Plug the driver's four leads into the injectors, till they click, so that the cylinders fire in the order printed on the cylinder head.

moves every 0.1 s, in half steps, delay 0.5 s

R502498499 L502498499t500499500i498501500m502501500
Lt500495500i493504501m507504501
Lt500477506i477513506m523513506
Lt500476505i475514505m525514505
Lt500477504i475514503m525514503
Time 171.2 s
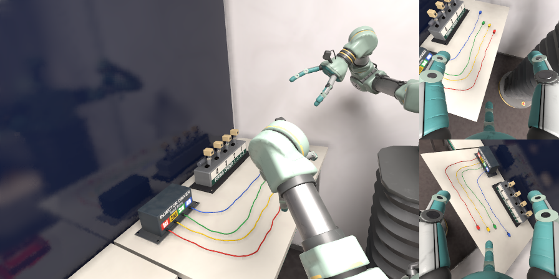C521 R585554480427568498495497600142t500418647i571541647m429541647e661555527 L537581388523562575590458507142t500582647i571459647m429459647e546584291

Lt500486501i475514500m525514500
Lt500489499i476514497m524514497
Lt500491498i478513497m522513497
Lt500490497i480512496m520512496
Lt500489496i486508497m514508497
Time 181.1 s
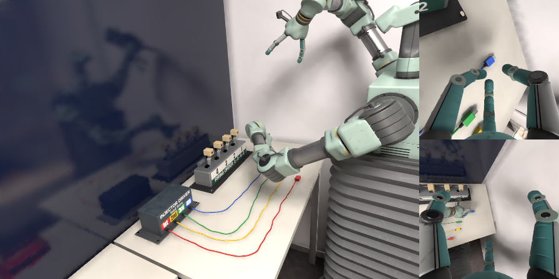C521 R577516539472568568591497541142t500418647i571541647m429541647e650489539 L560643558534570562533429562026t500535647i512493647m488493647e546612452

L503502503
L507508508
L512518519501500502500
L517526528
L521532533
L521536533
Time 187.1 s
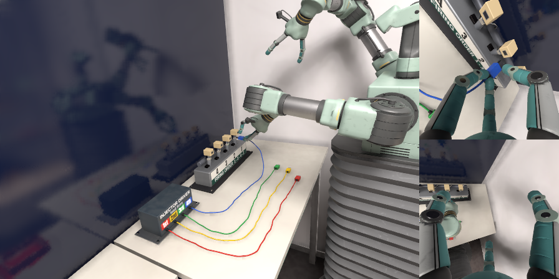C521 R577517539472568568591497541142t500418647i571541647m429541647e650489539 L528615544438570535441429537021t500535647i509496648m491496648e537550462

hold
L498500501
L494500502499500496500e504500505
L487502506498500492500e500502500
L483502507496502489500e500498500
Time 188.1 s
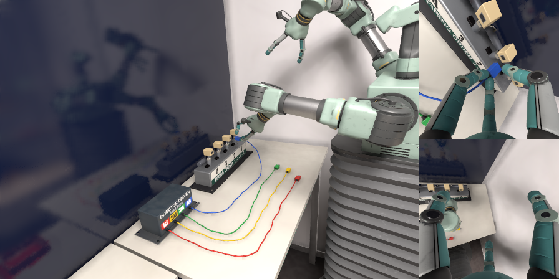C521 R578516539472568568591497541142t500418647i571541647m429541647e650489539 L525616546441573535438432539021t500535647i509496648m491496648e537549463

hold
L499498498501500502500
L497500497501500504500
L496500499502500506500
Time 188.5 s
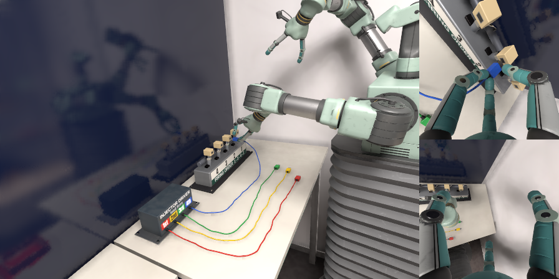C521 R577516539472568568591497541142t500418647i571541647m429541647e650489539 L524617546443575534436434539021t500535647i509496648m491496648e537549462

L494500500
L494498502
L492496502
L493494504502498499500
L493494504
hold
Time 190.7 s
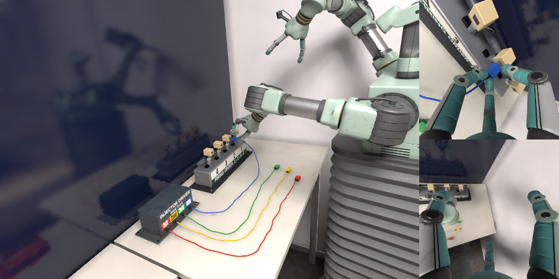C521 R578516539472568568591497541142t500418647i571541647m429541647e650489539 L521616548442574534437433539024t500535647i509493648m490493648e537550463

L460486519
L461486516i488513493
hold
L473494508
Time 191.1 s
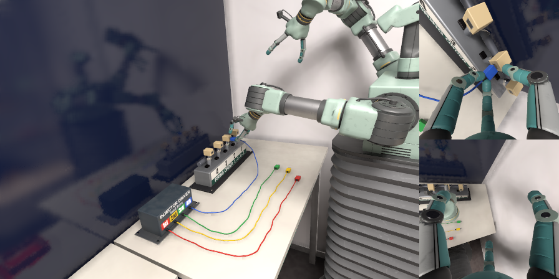C521 R578516538472568568591497541142t500418647i571541647m429541647e650489539 L519614550444576533436434539028t500535647i510488649m490489649e538551464

L484500503
L496506495m510516493
L507510487
R499498498 L512512486
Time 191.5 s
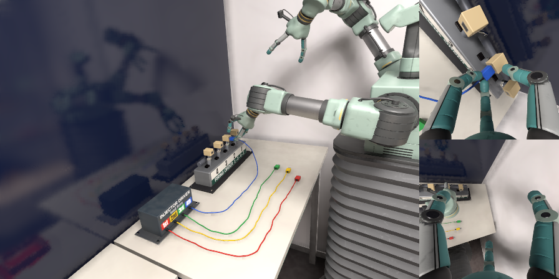C521 R579516538472568568591497541142t500418647i571541647m429541647e650489539 L517614551445577533435436540035t500535647i512482650m491483648e539551465

L514510485
L511504488i488508494m511506494
Li488504495m511505494
Li489502495m511505494
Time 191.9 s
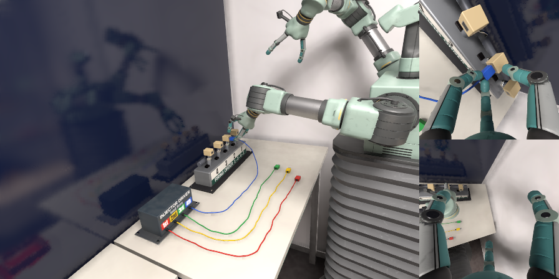C521 R578516539472568568591497541142t500418647i571541647m429541647e649489539 L518615550444576533435435540029t500535647i512488649m491488648e538551464

L503496495i491503496m511507494
Li492504496m511508493
Li492505496
Li503497500m493495500
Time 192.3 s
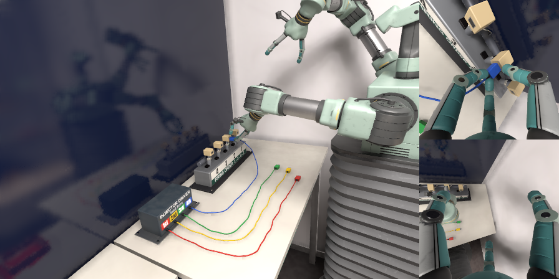C521 R577517539472568568591497541142t500418647i571541647m429541647e650489539 L520616549443575534436433539021t500535647i509496648m491496647e537551463

Li505495501m493493501
Li507492501m494491500
Li504496501m495494502
Li500499500m500499501
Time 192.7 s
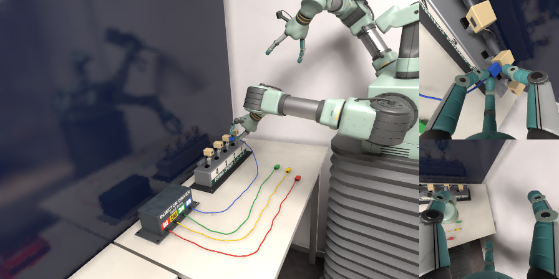C521 R578516539472568568591497541142t500418647i571541647m429541647e650489539 L520616548443575534436433539018t500535647i509498647m493499645e537551463

Li498501499m501502501
hold
hold
hold
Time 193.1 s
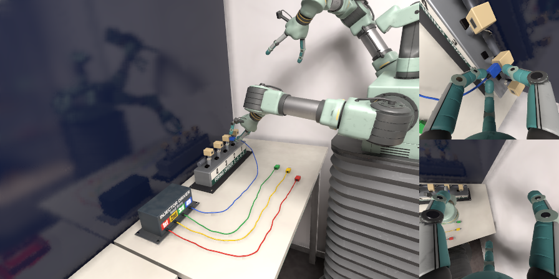C521 R577516539472568568591497541142t500418647i571541647m429541647e650489539 L520616548443574534436433539029t500535647i514492648m486491646e537551463

Lm501500500
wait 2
L510492493
L521486485
L539480471500508500500
L555476460500516500500
L562480451500530500500
L560484450500540500500
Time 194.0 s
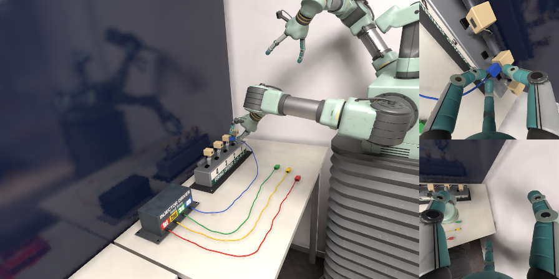C521 R578516539472568568591497541142t500418647i571541647m429541647e650489539 L520616548443574534436433539026t500535647i512493647m488493646e537550463

L552494452500548500500
L543498457500550500500
L538502461500552500500
L535504464500550500500e465508435
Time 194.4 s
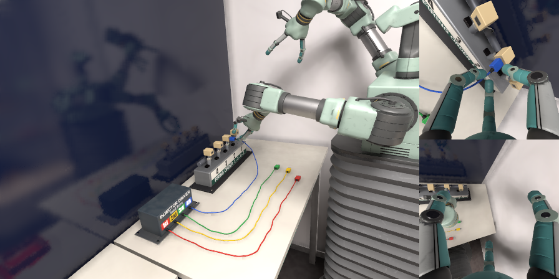C521 R578516539472568568591497541142t500418647i571541647m429541647e650489539 L527613543445574538439433543026t500535647i512493647m488493646e535546459

L531506465500550500500e467512435
L529508466500550500500e469514434
L527510466499552498500e472518436
L526512469501552497500e474518437
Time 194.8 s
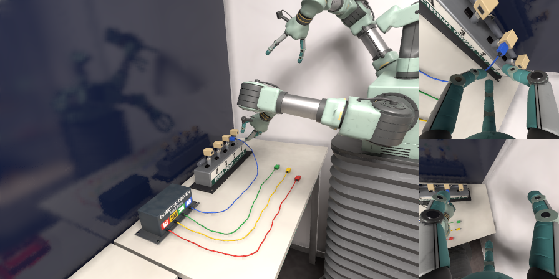C521 R578516539472568568591497541142t500418647i571541647m429541647e650489539 L534613538455574550451433556026t500535647i512493647m488493646e529546449

L524512469501552497500
L523514472502552499500
L523516472500550500500
L523518472500550500500
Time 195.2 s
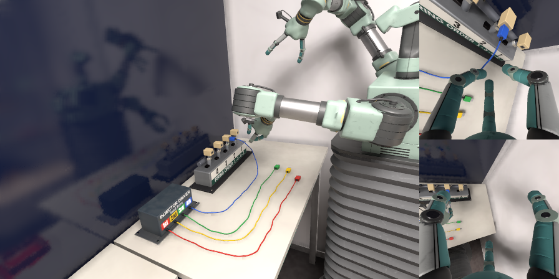C521 R578516539472568568591497541142t500418647i571541647m429541647e650489539 L540614532472574561471433568026t500535647i512493647m488493646e524547438

L523520472500550500500
L521522475500552500500e498486480
L522526476500552500500e501478491
L520528477500552500500e502484499
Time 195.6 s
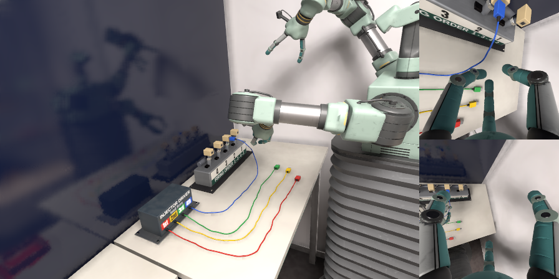C521 R577516539472568568591497541142t500418647i571541647m429541647e650489539 L544617528491574566490433574026t500535647i512493647m488493646e520549429

L519532480502550499500e500502500
L519536481502548499500e494534494
L522546483502548499500e491572490
L527558485500550500500
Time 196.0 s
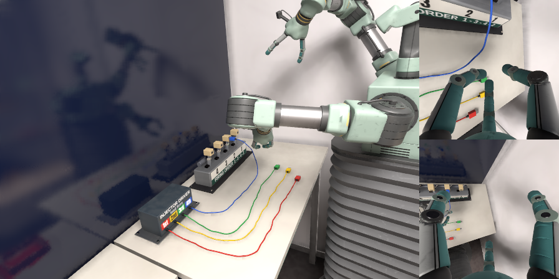C521 R577516538472568568591497541142t500418647i571541647m429541647e650489539 L547620524508574566509433574026t500535647i512493647m488493646e520548424

L531570492502544499500
L534580502502534499500
L531572507502522499500
L524556509
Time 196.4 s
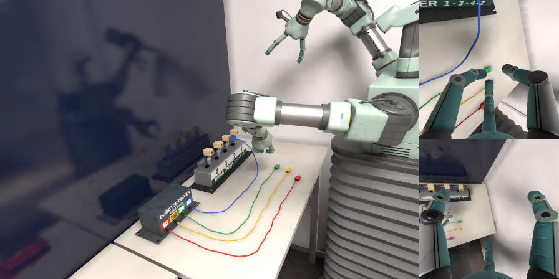C521 R577516539472568568591497541142t500418647i571541647m429541647e650489539 L550626521525574562528433569026t500535647i512493647m488493646e519551424

L514532506
L508514504
hold
hold
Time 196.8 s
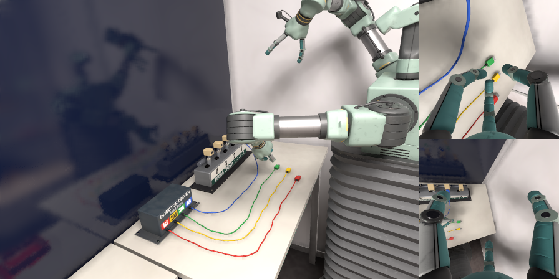C521 R577516538472568568591497541142t500418647i571541647m429541647e650489538 L555637520539574555542432560026t500535647i512493647m488493646e519566425

hold
hold
hold
L504496501
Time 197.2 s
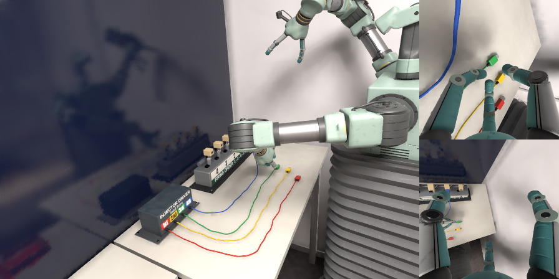C521 R577516539472568568591497541142t500418647i571541647m429541647e650489538 L557643521541574554544432559026t500535647i512493647m488493646e519569427

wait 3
L505502503
L509510508
L515522516
L522532523
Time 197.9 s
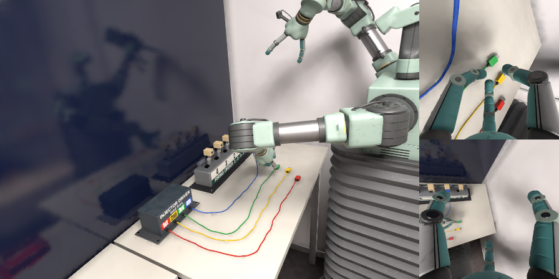C521 R577516539472568568591497541142t500418647i571541647m429541647e650489538 L557643521541574554544432559026t500535647i512493647m488493646e519569427

L525538528
L528540529
L522534524
L518526517
L512514513
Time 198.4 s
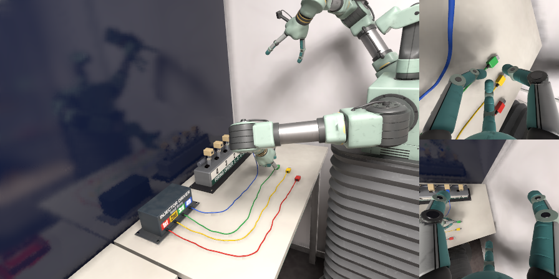C521 R577516538472568568591497541142t500418647i571541647m429541647e650489538 L559646523541574554544432559026t500535647i512493647m488493646e520571430

L511506509
L508500506
hold
hold
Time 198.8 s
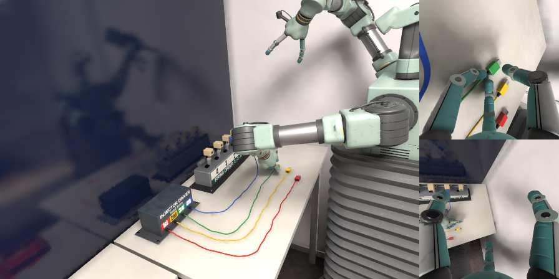C521 R577516539472568568591497541142t500418647i571541647m429541647e650489538 L562652528541574554544432559026t500535647i512493647m488493646e522575435

hold
Li497502500m504502500
Li496502500
hold
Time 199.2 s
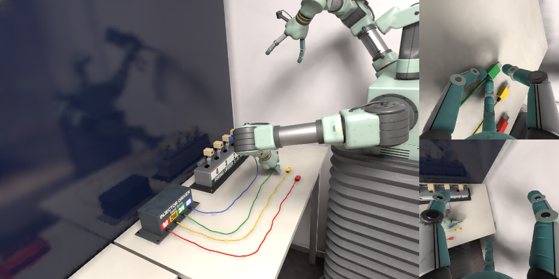C521 R577516539472568568591497541142t500418647i571541647m429541647e650489538 L563653529541574554544432559026t500535647i512493647m488493646e523576437

Li496502500m504502500
hold
Li495502500
Li493502498m506502498
L504498499i491502496m508502497
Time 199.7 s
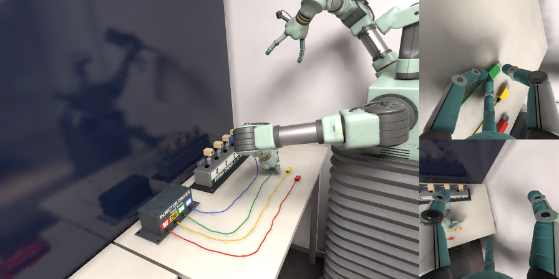C521 R577516539472568568591497541142t500418647i571541647m429541647e650489538 L563653529541574554544432559023t500535647i510495647m490495647e523576437

Li493500497m510501496
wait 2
L502488499
L501474497
L496448493
L490422487500496500500
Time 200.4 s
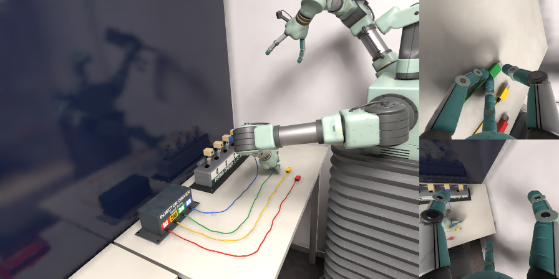C521 R577516539472568568591497541142t500418647i571541647m429541647e650489538 L563653529541574554544432559021t500535647i509496648m491496648e523576437

L475398474500488500500
L463388463500476500500
L452392452501466502500e487380443
L446402448501458502500e492384440
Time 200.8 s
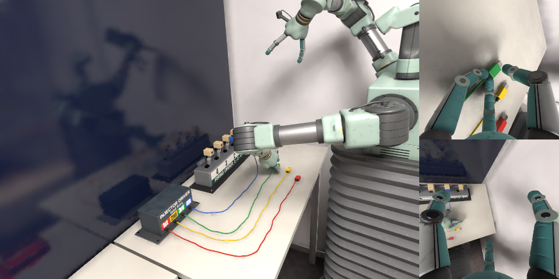C521 R577516539472568568591497541142t500418647i571541647m429541647e650489538 L563650529541574554544432559021t500535647i509495649m491495648e523574437

L444418448500454500500
L447432451500452500500
L450444455499450498500
L452452459500450500500
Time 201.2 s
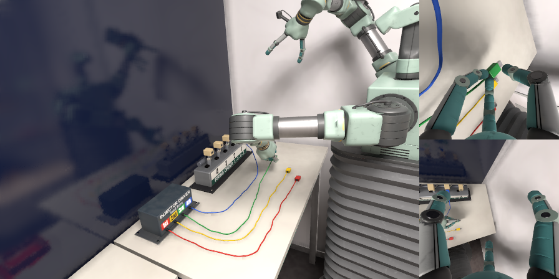C521 R577516539472568568591497541142t500418647i571541647m429541647e650489538 L557635524535574558538432563021t500535647i509495649m491495648e520559429

L451458463500450500500
L451464465501450502500
L453468469501450502500
L455472470501450502500e497506471
